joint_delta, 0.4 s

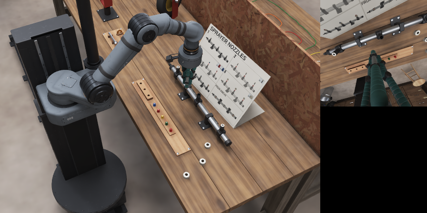R joints -40 -51 39 84 -18 69 -41, 170 518 158, -1 -2 -100, 92 40 -1, 13. Torso joints 789. Base. Camera 1163 -137 1426, -56 29 -77, 46 89 0

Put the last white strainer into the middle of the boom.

R467592564387476555425496
